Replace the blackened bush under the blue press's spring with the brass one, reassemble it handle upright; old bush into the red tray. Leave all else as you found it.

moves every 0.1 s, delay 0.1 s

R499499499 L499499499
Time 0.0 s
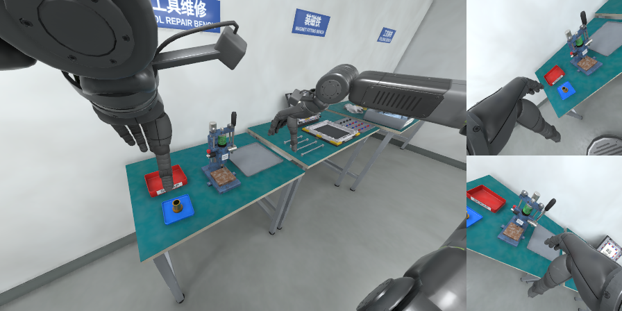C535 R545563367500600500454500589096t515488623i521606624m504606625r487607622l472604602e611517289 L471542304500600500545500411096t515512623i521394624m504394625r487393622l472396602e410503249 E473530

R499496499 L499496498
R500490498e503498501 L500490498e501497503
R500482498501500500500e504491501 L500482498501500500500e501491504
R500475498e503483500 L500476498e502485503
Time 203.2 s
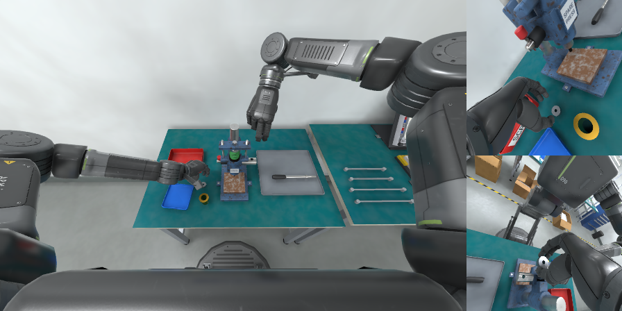C552 R526589340501600500449500414019t514530624i524562625m507564626r490543556l478542551e591530307 L464657337500600500451500413041t515481625i524425625m506425625r490460566l479461559e391563295 E500552

R511534480500548501500e554511470
R507547474500545500500e546511470
R504553471500542500500e536509473
R503555471500539500500e530511476
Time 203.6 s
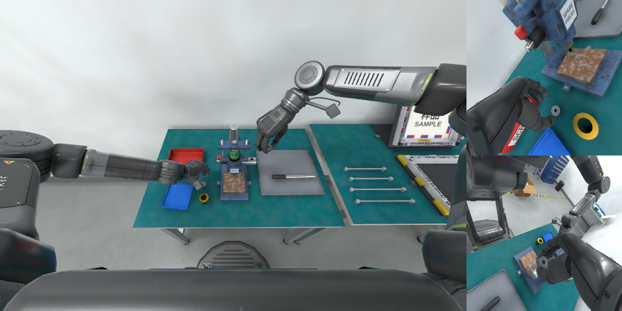C552 R530604332501600500406500465019t514530624i524562625m507564626r490543556l478542551e610535295 L464657337500600500451500413041t515481625i524425625m506425625r490460566l479461559e390563295 E500552

R503553473501537500500e523516481
R501541479501530500500e512511490
R500530486501522501500e502500498
R500523491501517501500e496494503
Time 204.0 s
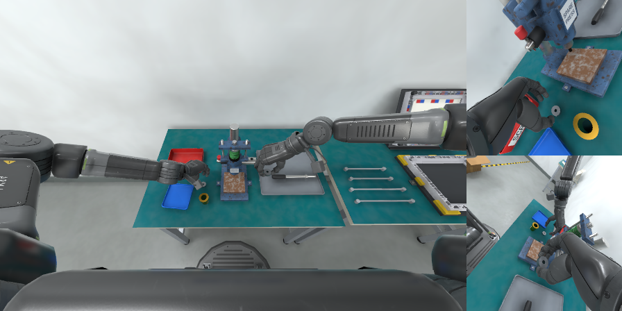C552 R531624323500600500401500513019t514530624i524562625m507564626r490543556l478542551e615538291 L464657338500600500451500413041t515481625i524425625m506425625r490460566l479461559e390563296 E500552

R501523491500516500500t503518494i498492497e496501504
R500522490499515500500t502514496i499494498m499490496e503516500
R501525491499517500500e513540491 Le500499500
R502530492500521500500r500501500
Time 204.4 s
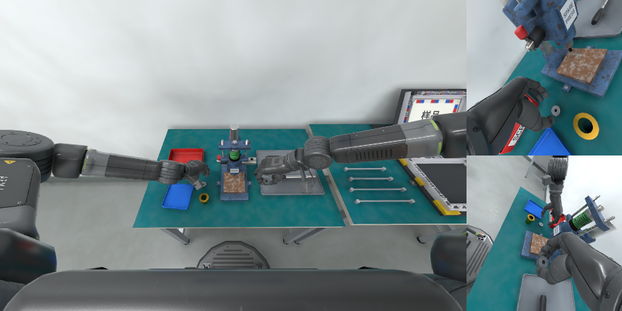C552 R532632320500600500405500531019t515529624i524562625m507564626r490543556l478542551e615540292 L464657337500600500451500413041t515481625i524425625m506425625r490460566l479461559e391563296 E500552

R504534493501524500500t502516495
R503537493501525500500t502518495i498493498m499489496
R502543493501529499500t502520494i498492498m499488495
R502549492501532499500t502521493i498491497
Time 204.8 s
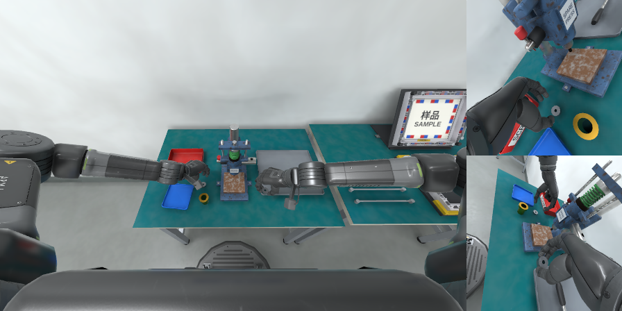C552 R532649316500600499422500563019t515529624i524562625m506564626r490543556l478542551e620569283 L464657338500600500451500413041t515481625i524425625m506425625r490460566l479461559e390563296 E500552

R502547493501527500500e489550487
R501542495501519500500e488537492
R501531498501510500500e490524496
R500520498
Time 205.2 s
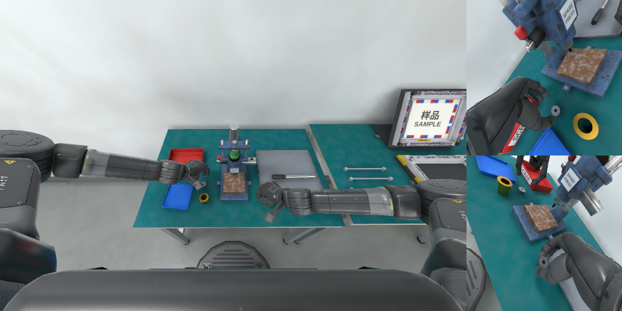C552 R533667314500600499448500586019t515530624i523562625m506564626r490543556l478542551e616586279 L464657338500600500451500413041t515481625i524425625m506425625r490460566l479461559e391563296 E500552

R500510500t501519494i499492497
Rt501514496i499494498m500491496
hold
hold
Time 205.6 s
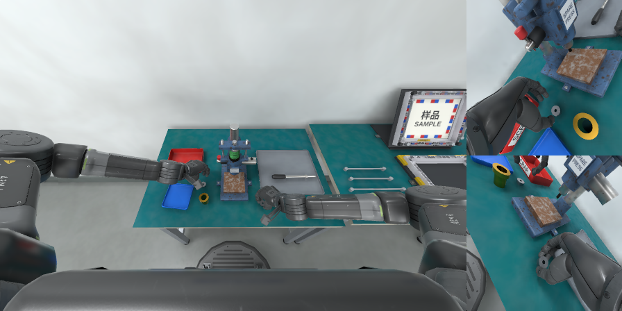C552 R533671314500600500449500586019t515529624i523562625m506564626r490543556l478542551e615587279 L464657337500600500451500413041t515481625i524425625m506425625r490460566l479461559e391563296 E500552

Rm500491497
hold
hold
R499499500
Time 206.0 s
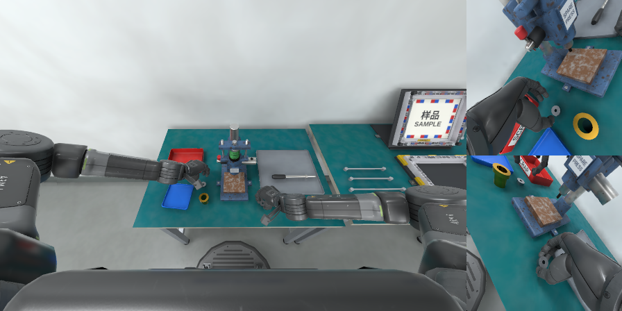C552 R533671314500600500449500586019t515529624i523563625m506564626r490543556l478542551e615587279 L464657338500600500451500413041t515481625i524425625m506425625r490460566l479461559e391563296 E500552

hold
hold
hold
Rt500509498i500496499m500494498
Rt500501500i500499500m500499500
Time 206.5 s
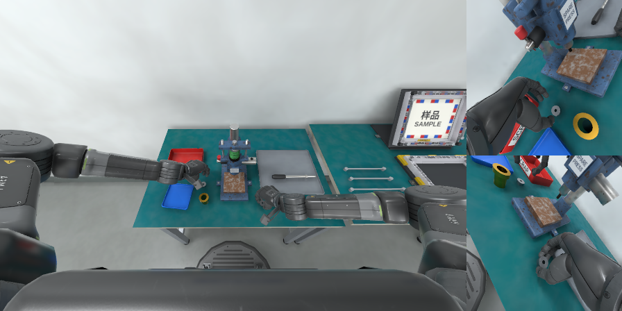C552 R533671314500600500449500586019t515529624i523563625m506564626r490543556l478542551e615587279 L464657338500600500451500413041t515481625i524425625m506425625r490460566l479461559e391562296 E500552

Rt500499500i500501500m500501500
Rt500499500i500502500m500502500
Rt500499500i500502500m500502500
Rt500498500i500503500m500503500
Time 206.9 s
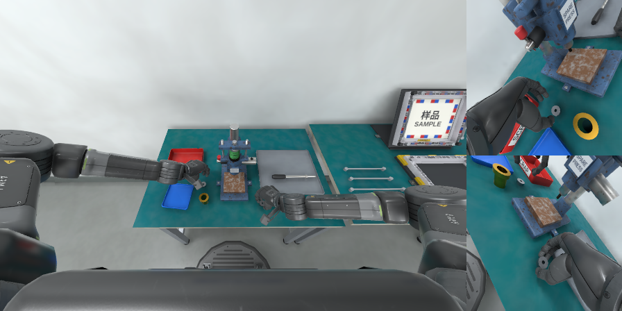C552 R533671314500600500449500586023t515527625i524564625m506566626r490543556l478542551e615587279 L464657338500600500451500413041t515481625i524425625m506425625r490460566l479461559e391563296 E500552

Rt500493499i500507500m500508499r500498502l500499502
Rt500492500i500509500m500509499r500499503l500499503
Rr500498507l501498505
Rm500502500r500500504l500499503
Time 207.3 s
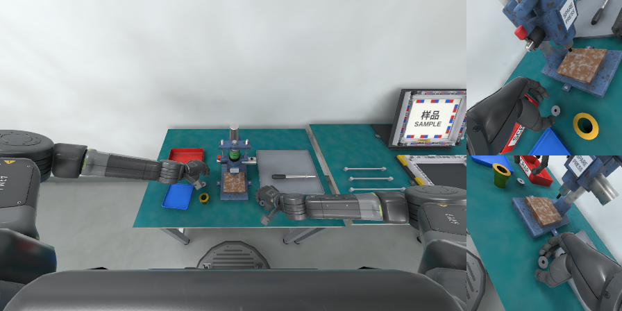C552 R533671314500600500449500586038t515520624i524572625m506574625r490542559l478541553e615587279 L464657338500600500451500413041t515481625i524425625m506425625r490460566l479461559e391562296 E500552

Rr500500504l501498504
Ri500501500r500500502
Rr500500502l501499503
Rr500500502
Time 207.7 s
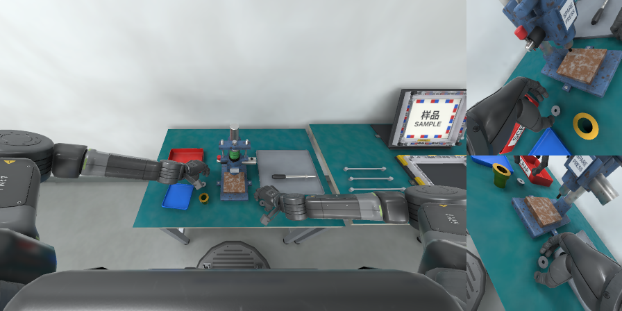C552 R533671314500600500449500586042t515518625i524575625m506575625r490541564l479539559e615587279 L464657338500600500451500413041t515481625i524425625m506425625r490460566l479461559e391562296 E500552

hold
Rr500499501
hold
R500494499t500498500i500502500m500502500r500499501
R500482499
R500470500m500502500
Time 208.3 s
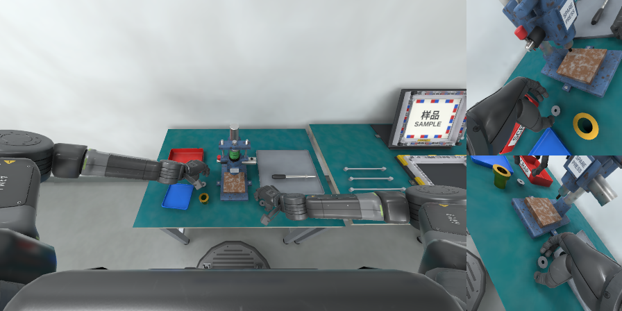C552 R533668314500600500449500586044t515517625i524576625m506576625r490540566l479539559e616586279 L464657337500600500451500413041t515481625i524425625m506425625r490460566l479461559e391563296 E500552

R500466500
R498462500500501500500e506481505
R493451502500505500500e502480510
R489440504500508500500e498479515
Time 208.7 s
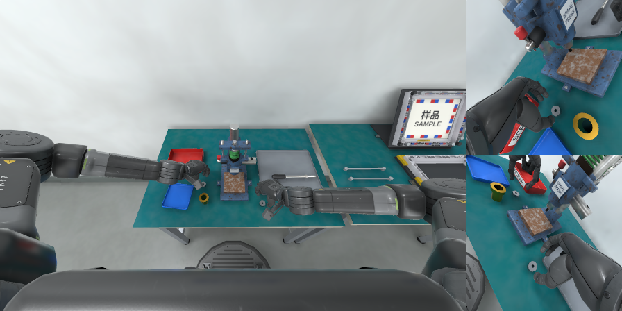C552 R532652315499600500452500588046t515517625i524577625m506577625r490540566l479539559e618578281 L464657338500600500451500413041t515481625i524425625m506425625r490460566l479461559e391563296 E500552

R487437505500509499500
R487437504500509499500
R487437504500509500500
R487436505500509500500e484472527
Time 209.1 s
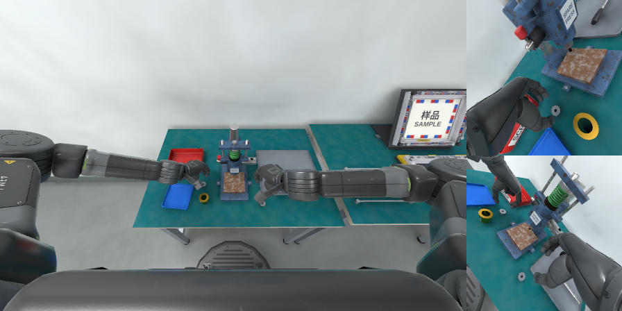C552 R527626317500600501464499593046t515516625i524577625m506577625r490540566l479539559e615571289 L464657338500600500451500413041t515481625i524425625m506425625r490460566l479461559e391563296 E500552

R487437505499509500500
R486436505500509500500
R486436504500509500500
R486440505500509500500e475464523
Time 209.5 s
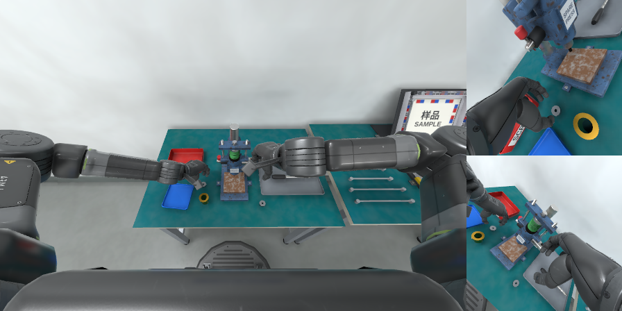C552 R521600319500600501476499597046t515516625i524577625m506577625r490540566l479539559e607558300 L464657337500600500451500413041t515481625i524425625m506425625r490460566l479461559e391563296 E500552

R484449510499509500500
R480463518500509499500
R474483527500509499500
R469500535500509500500
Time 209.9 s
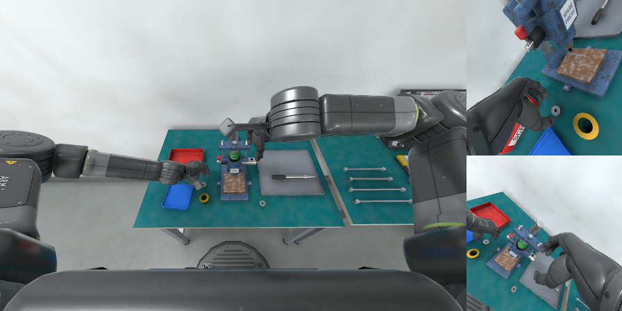C552 R513585326501600500489500599046t515516625i524577625m506577625r490540566l479539559e594548309 L464658338500600500451500413041t515481625i524425625m506425625r490460566l479461559e391563296 E500552

R466513541500509501500
R470517537501507500500
R483511521501504500500
R495504506
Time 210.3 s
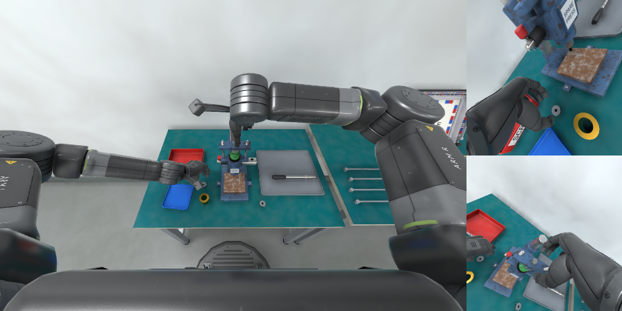C552 R501590340501600499499501600046t515516625i524577625m506577625r490540566l479539559e581551314 L464658337500600500451500413041t515481625i524425625m506425625r490460566l479461559e391563295 E500552

hold
hold
hold
R501506500
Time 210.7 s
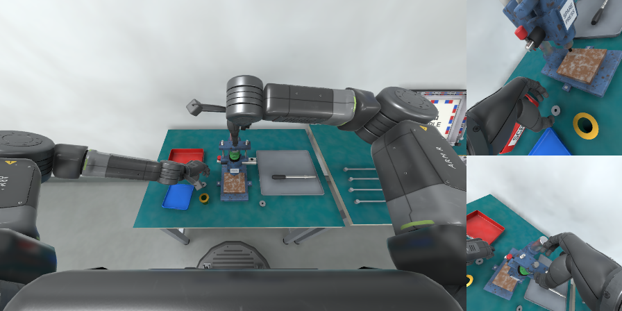C552 R501590340500600500499500600046t515516625i524577625m506577625r490540566l479539559e581551314 L464658337500600500451500413041t515481625i524425625m506425625r490460566l479461559e391563296 E500552

R501513500
R501516499e501506500
R501516498
R502515498
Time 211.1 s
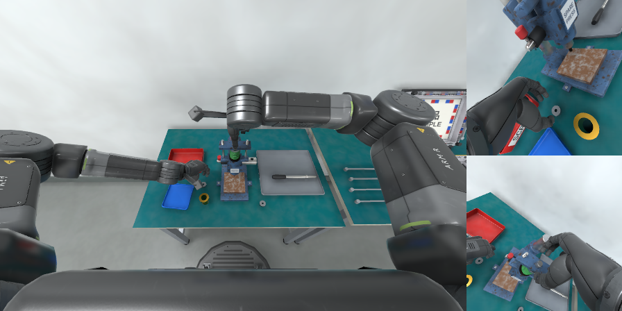C552 R501595340500600500499500600046t515516625i524577625m506577625r490540566l479539559e581552313 L464657337500600499451500413041t515481625i524425625m506425625r490460566l479461559e391562295 E500552

R501514498
R501510498
hold
hold
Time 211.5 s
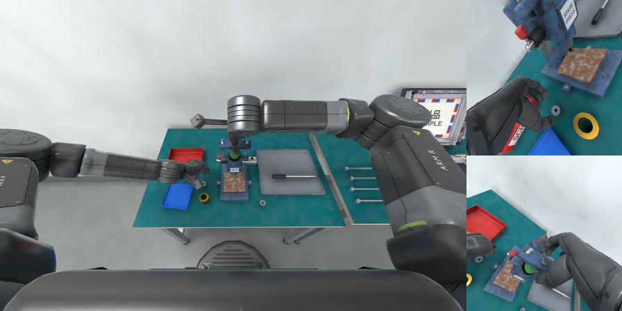C552 R502599340500600500499500600046t515516625i524577625m506577625r490540566l479539559e581555313 L464656337500600500451500413041t515481625i524425625m506425625r490460566l479461559e391562295 E500552

R501499499
hold
hold
R502499499
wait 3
Rt500507500i500495500m500494500
Rt500512500i500489500m500489500
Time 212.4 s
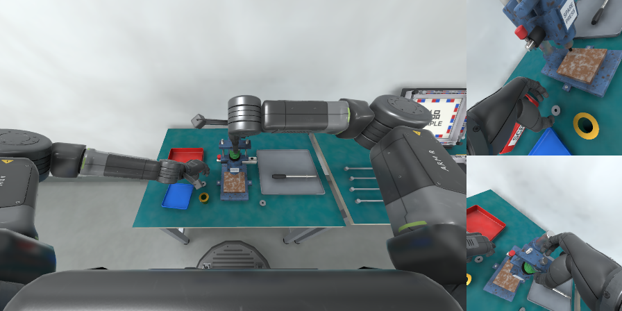C552 R502599340500600500499500600043t515518625i524576625m506576625r490540566l479539559e582555313 L464656337500600500451500413041t515481625i524425625m506425625r490460566l479461559e391562295 E500552

Rt500513500i500488500m500488500
Rt501505499i499498500m500497499
Rt502522493i498492498m500492496r500500498l500501499
Rt505541481i497483493m499483491r500500497l501500497
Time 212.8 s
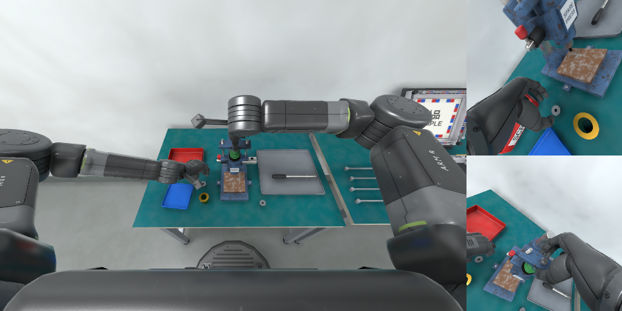C552 R502599340500600500499500600028t515526624i523569625m506569625r490540566l479539559e582555313 L464656337500600500451500413041t515481625i524425625m506425625r490460566l479461559e391562295 E500552

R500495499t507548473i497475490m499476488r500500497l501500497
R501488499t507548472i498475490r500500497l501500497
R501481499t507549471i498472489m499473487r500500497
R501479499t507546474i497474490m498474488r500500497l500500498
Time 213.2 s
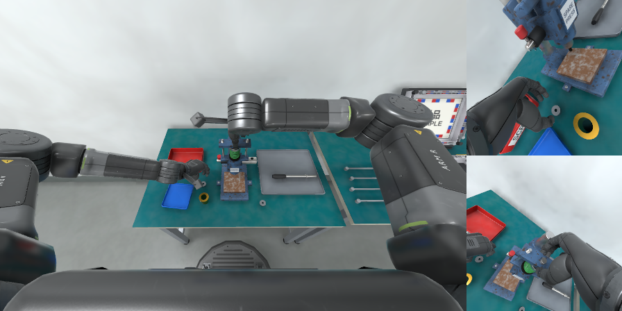C552 R502596339500600500499500600025t515528624i525568625m506568625r490540562l479539555e582553313 L464656337500600500451500413041t515481625i524425625m506425625r490460566l479461559e391562295 E500552

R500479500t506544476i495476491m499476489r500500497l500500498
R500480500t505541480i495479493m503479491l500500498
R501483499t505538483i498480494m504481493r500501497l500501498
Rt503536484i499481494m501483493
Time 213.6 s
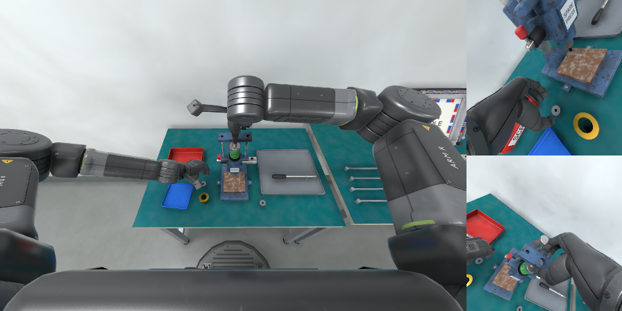C552 R502589340500600500499500600026t515527624i522568625m507568625r490540559l479540553e581550314 L464656337500600500451500413041t515481625i524425625m506425625r490460566l479461559e391562295 E500552

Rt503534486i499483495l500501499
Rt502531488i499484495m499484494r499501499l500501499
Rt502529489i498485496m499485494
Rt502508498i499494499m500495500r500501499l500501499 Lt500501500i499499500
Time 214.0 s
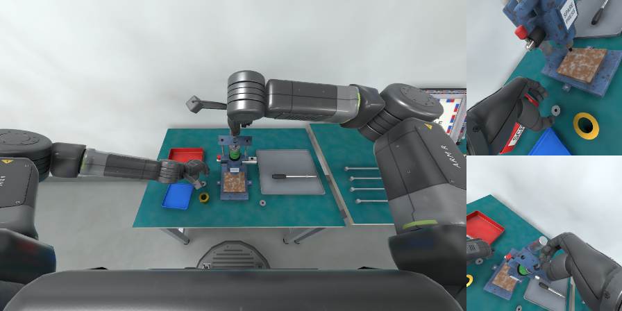C552 R502588340500600500499500600000t516550617i523557622m506555620r490541557l478541552e581549314 L464656337500600500451500413041t515481625i524425625m506425625r490460566l479461559e391562295 E500552

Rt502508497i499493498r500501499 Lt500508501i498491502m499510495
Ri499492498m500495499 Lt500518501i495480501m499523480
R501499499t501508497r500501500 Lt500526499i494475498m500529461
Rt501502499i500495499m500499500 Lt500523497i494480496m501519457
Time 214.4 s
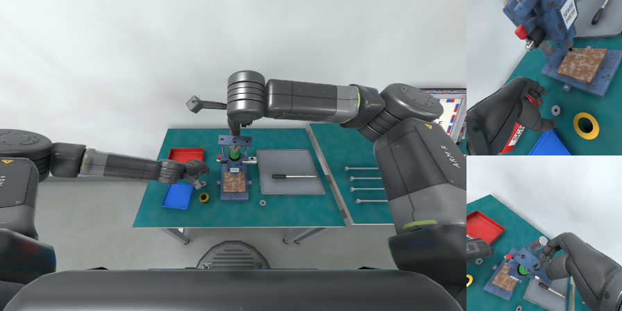C552 R502588340500600500499500600000t516549618i522557623m506554622r490542556l478542551e581549314 L464656337500600500451500413056t515498626i520405627m505449603r490460566l479461559e391562295 E500552

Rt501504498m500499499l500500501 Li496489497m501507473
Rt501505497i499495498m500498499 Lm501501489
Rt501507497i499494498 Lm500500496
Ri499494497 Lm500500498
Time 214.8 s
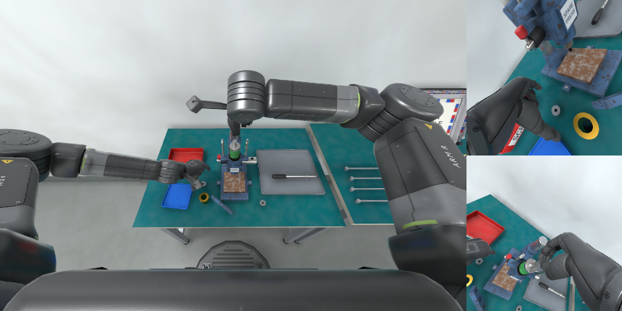C552 R502588340500600500499500600000t517549619i523556624m506554622r490543557l478542552e581549314 L464656337500600500451500413072t515512623i516394623m506456575r490460566l479461559e391562295 E500552

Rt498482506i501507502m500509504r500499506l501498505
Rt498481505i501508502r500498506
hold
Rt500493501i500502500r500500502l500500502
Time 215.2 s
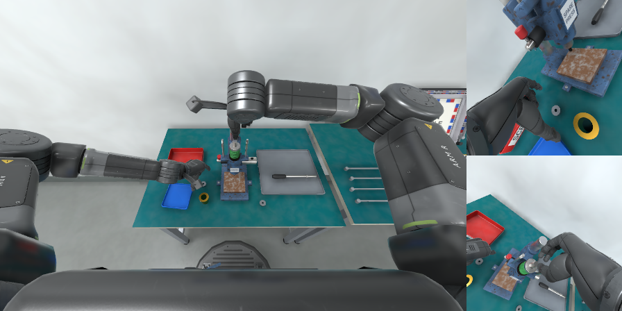C552 R502588340500600500499500600016t515532623i524563625m506562625r490541562l479540556e581549314 L464656337500600500451500413072t515512623i516394623m506456574r490460566l479461559e391562295 E500552

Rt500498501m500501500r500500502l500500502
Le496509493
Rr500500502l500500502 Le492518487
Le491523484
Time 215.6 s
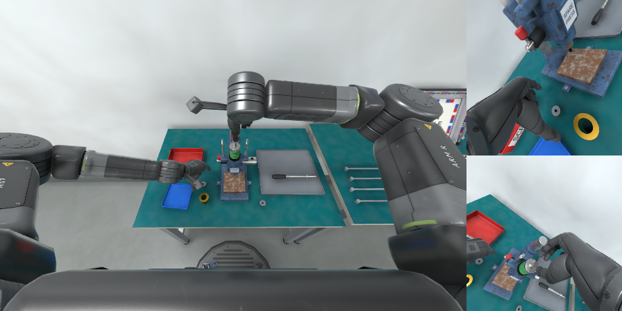C552 R502589340500600500499500600018t515530624i524563625m506563625r490541564l478540559e581550314 L464657337500600500451500413072t515512623i516394623m506456574r490460566l479461559e389566293 E500552

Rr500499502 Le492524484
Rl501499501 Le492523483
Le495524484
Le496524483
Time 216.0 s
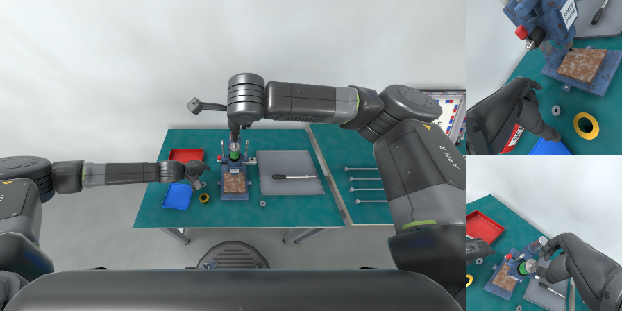C552 R502589340500600500499500600018t515530624i524563625m506563625r490540566l479539560e581550314 L464657337500600500451500413072t515512623i516394623m506456574r490460566l479461559e386576286 E500552

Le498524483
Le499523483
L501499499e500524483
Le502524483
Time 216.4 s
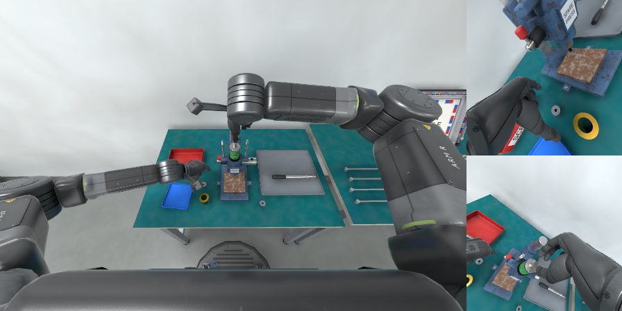C552 R502589340500600500499500600018t515530624i524563625m506563625r490540566l479539560e581550314 L464657337500600500451500413072t515512623i516394623m506456574r490460566l479461559e386586279 E500552

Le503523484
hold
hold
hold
